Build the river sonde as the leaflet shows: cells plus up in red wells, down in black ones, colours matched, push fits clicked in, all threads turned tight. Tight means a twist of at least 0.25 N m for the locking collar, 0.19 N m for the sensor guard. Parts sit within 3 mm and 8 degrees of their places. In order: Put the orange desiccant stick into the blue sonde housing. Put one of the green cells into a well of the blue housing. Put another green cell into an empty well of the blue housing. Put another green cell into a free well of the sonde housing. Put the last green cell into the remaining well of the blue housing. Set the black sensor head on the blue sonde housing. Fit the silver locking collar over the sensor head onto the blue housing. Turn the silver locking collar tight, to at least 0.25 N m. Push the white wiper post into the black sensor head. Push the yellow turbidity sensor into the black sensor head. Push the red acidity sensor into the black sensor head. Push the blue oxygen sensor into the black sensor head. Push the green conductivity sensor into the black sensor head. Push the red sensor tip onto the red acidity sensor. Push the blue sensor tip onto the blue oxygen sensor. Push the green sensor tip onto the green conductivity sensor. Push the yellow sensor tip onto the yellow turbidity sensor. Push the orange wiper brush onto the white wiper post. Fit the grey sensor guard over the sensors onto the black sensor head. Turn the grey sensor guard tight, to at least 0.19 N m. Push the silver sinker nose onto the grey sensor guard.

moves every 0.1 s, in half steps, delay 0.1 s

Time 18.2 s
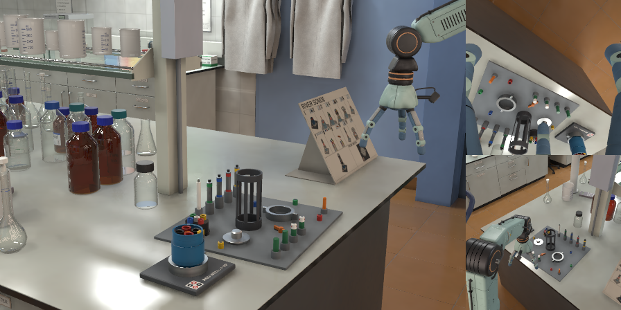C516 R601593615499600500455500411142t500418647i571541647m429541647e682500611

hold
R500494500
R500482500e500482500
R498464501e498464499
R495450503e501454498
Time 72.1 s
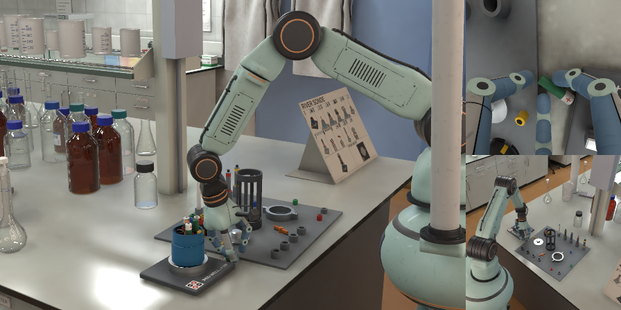C516 R499654583527595516418531452026t500479646i518510646m482511646e532524573

hold
Ri501503501
Rt500504501i497500501m503498501
hold
Rt500505500i496499500m503498500
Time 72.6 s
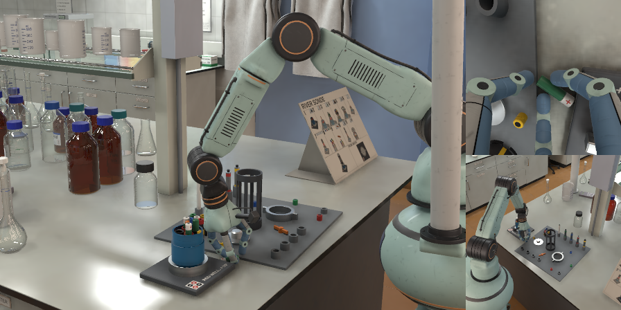C516 R499655583526595516418531452024t500479646i517508646m483510646e531525573

Rt500502499
Rt500505497i493497497m506497497
R500502500t500508496i490495495m510495495
Rt500508497i489494495m511494495
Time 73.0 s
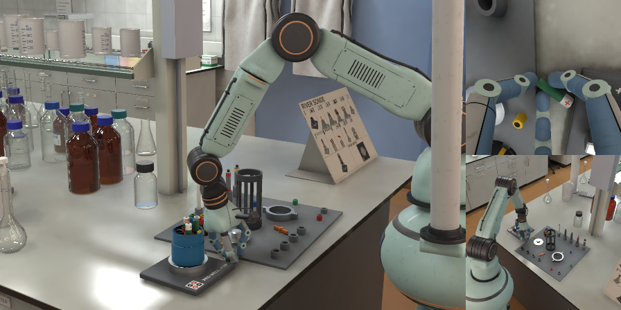C516 R499656583527595516418531452016t500484646i513507646m486508646e531525573

Ri490495495
Rm509496496
hold
Rm508498496
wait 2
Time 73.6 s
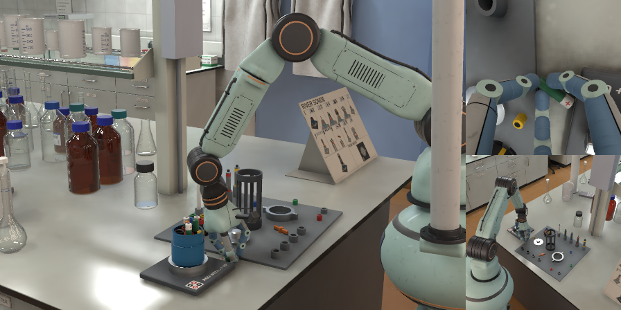C516 R499656583527595516418531452011t500486645i512506646m488505645e531525573

R500496500
R500492500
R500490500t500502498i494498497m506500498
R498486499t500502499m507500498
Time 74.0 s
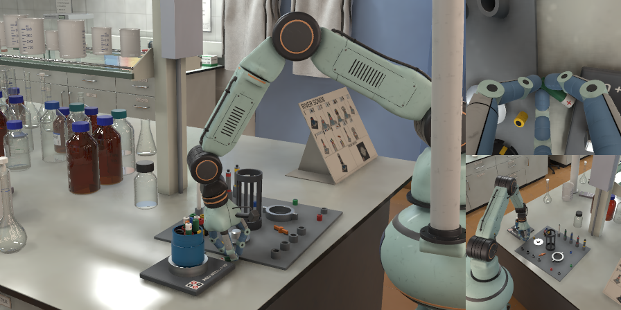C516 R499654583527595516418531452008t500489644i511504645m488505644e531524573

R498482499t500501500i495499498m505501498
R500478500t500500501i495500498m506500498
R500478500i495499498m504499498
R500480500i496499498
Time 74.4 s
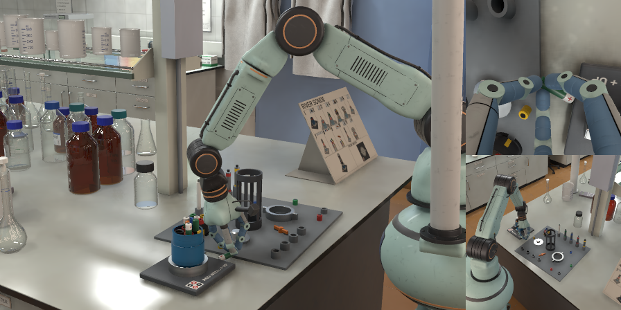C516 R499650583527595516418531452008t500489644i511504645m488506645e533522573

R500488500i497500499m503499499
Rt500499500m502499499
R500500500i498501499m502500499
Rt500498500m501500499
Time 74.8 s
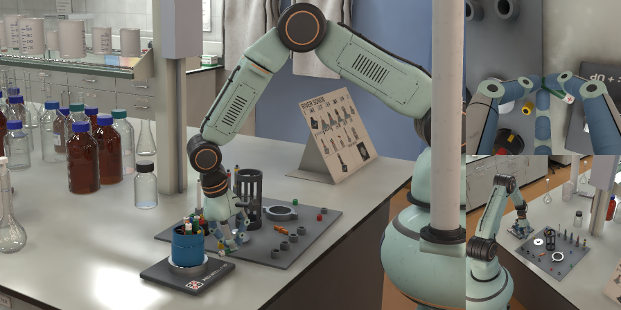C516 R499648583527595516418531452008t500489645i511505645m488506645e534520573

R502500501i499501500
R511500507499500502500
R523502516497500503500t500502500i497499499m503499499
R531502525497500505500t500503499i496498498m504498498
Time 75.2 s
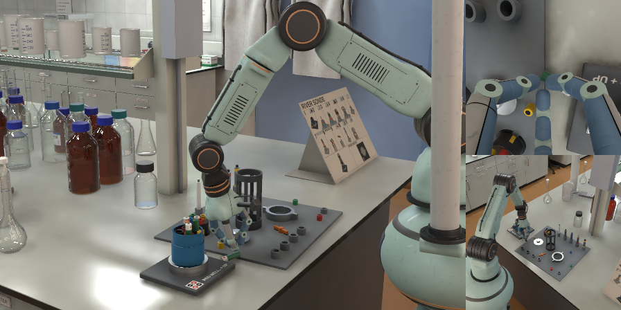C516 R500648584526595516418530452009t500487645i510506645m489506644e535519573

R536500530496500507500t500498501i501501501m498502501
R539500531496498507500t500497502i505503503m497502503
R538502529497498505500m496502503
R530510520497500503500
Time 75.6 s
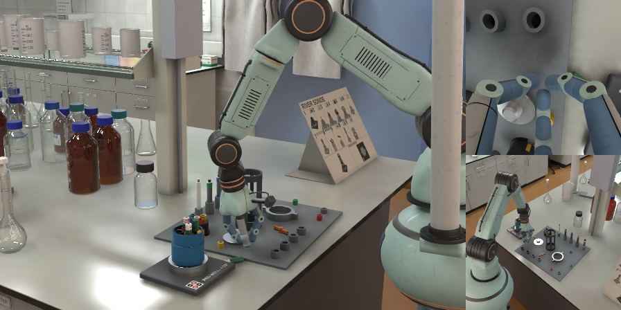C516 R508649590521597513417525450011t500486646i511506646m488507646e538514578

R515514512
R507516506499500502500
R503514503
hold
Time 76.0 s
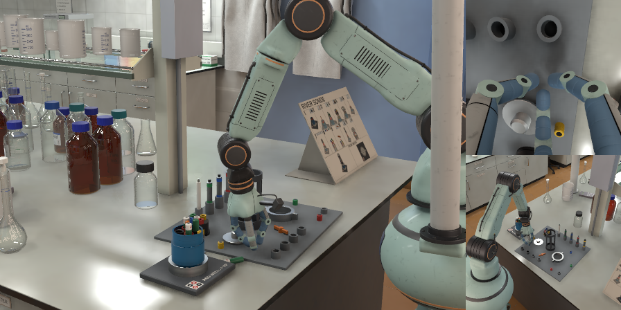C516 R511652593519597512416522450013t500486647i513508647m487507646e539514581

hold
R498500499
hold
Rt500494500i505503500m495503500
Rt500491500i507504500m493504500
hold
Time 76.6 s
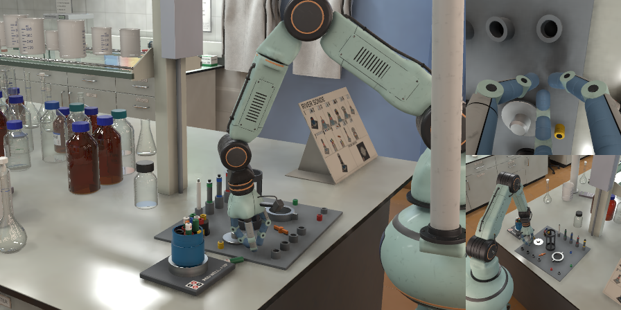C516 R511652593519597512416522450015t500485647i513508647m487508646e539515581

Ri504502500
hold
hold
R500498500
R500490500
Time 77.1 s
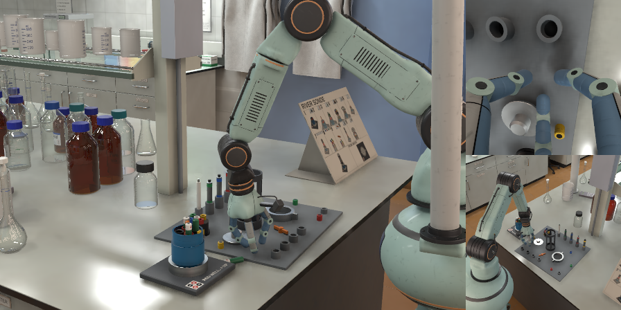C516 R511652593519597512416522450030t500477647i520512647m481511646e539515581

R500478500
R500466500
R500462500
R500466500
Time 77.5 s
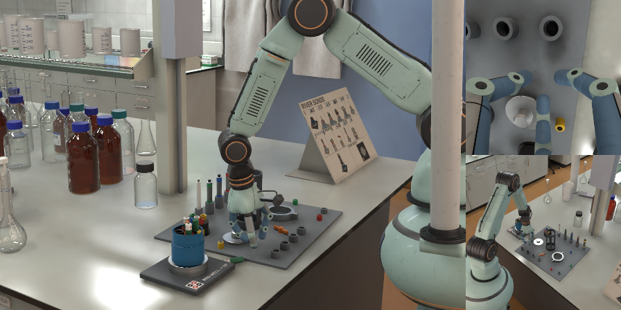C516 R511648593519597512416522450030t500477647i520512647m481511646e541512580

R500476500
R500486500
hold
hold
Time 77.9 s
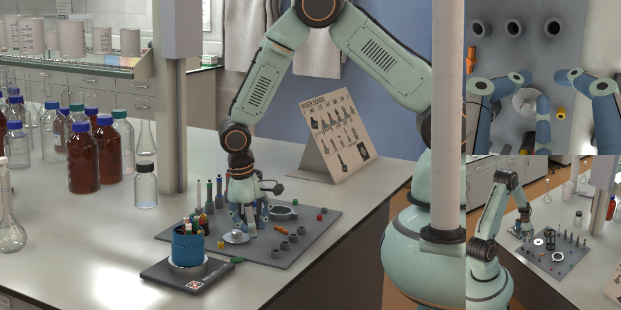C516 R511642593519597512416522450030t500477647i520512647m481511646e544508580

R499500498499504502500t500498500i502501500m498502500
R495500495497508505500
R492500490493514511500m498501500
R489502487491520512500
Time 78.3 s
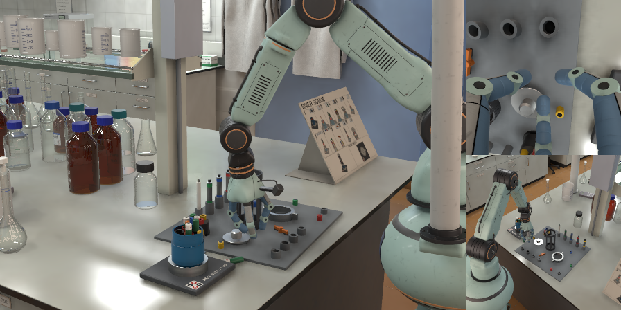C516 R510642592517598509414519453033t500475647i521512647m479512646e545508580

R487502486490522514500
R486502484488522513500
R488500484488522513500
R489502485488522513500
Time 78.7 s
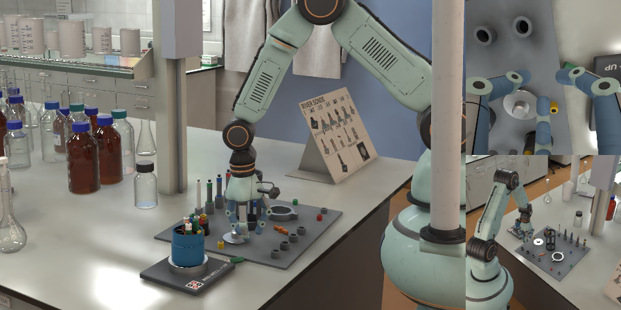C516 R507643588508600499406507467034t500475647i522513647m478512646e546506581

R488502484486524513500
R488502484484522512500
R488500484484522512500
R488500484484522512500
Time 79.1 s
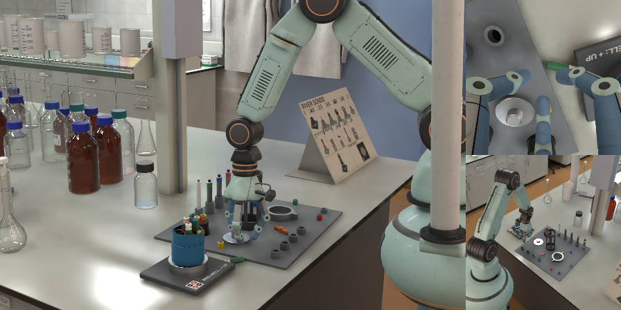C516 R504643585498599489401496484034t500475647i522513647m478512646e547506583

R488504484485522511500
R488508484485520509500
R487514486488518507500
R487520488490516508500
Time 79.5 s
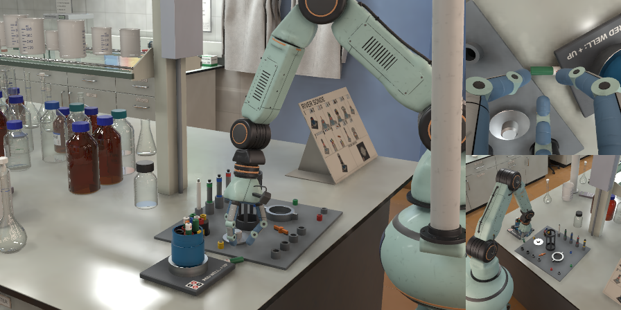C516 R501644581488597480401488500034t500475647i522513647m478512646e547506585

R490520489490512506500
R492514492493508504500
R495508495
hold
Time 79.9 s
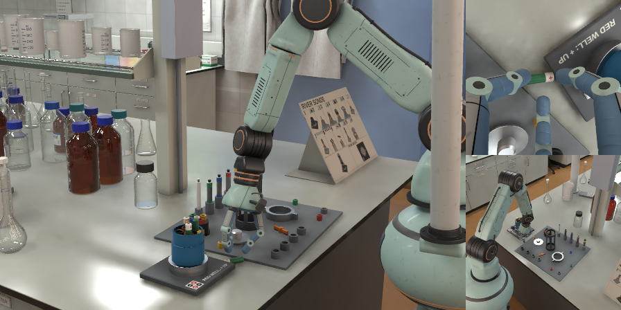C516 R499648579483595475402485509034t500475647i522513647m478512646e545509586

hold
hold
R502510501498500499500
R502520501
R502524501
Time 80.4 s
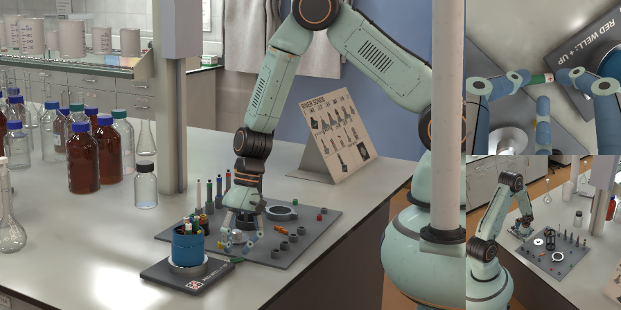C516 R499649579483595475402485509034t500475647i522513647m478512646e544510587

R502524499
R501520498
R501516498
R505510497
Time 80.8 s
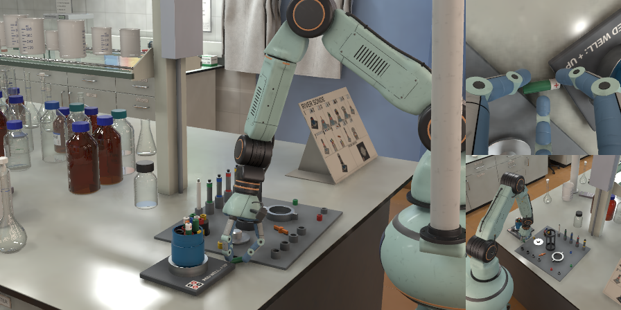C516 R500654578483595474402485509034t500475647i522513647m478512646e541514588

R509506496
R512506493
R513506491
R513504491i501495500
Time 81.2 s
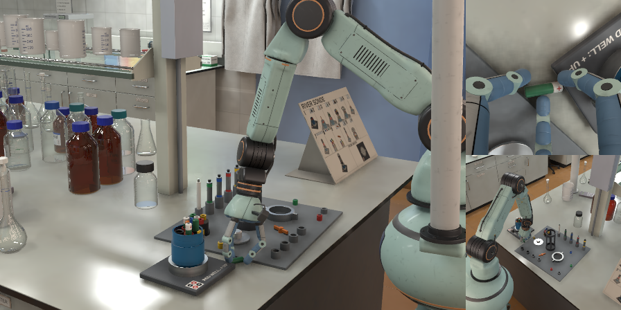C516 R501654578483595474402485510035t500475647i521516646m478512646e541514588

R515504491i501495501
R515504491i501495501
R513506491i500495500
R511506490502500499500i500495500
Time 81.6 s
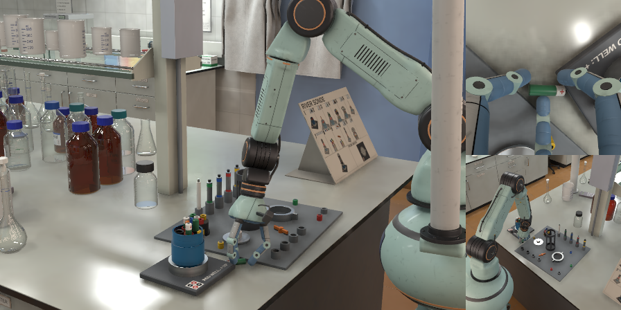C516 R503654576482595474402484510035t500475647i522515647m478512646e542513587

R511506490505500495500i500494500
R511506490511498490500
R511508490516498488500
R506504491520500487500i500501500
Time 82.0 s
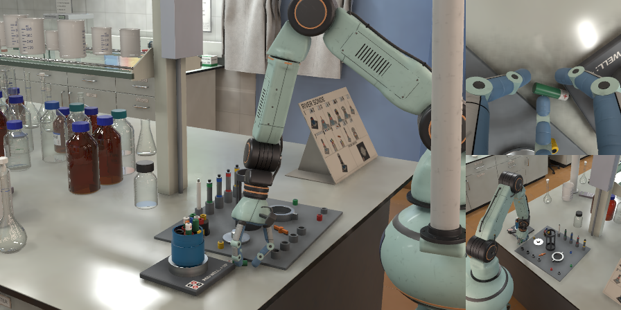C516 R506655575485596477401487509034t500475647i522510647m478512646e542513585

R506502491520500487500i500503500
R504502493520500487500
R503502495518500486500i500502500
R503502497515500489500
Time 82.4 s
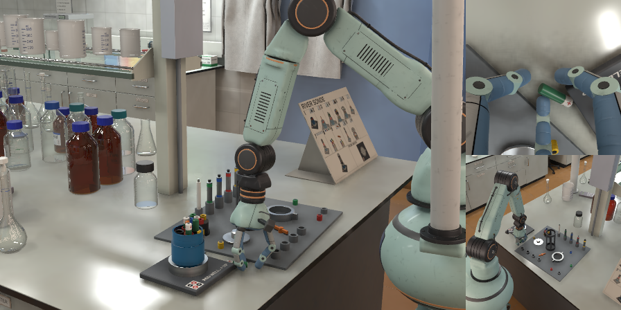C516 R507656573495599491400495507034t500475647i522511647m478512646e540512577

R503502497512502493500
R507500496
R509500496502500499500
R509500496
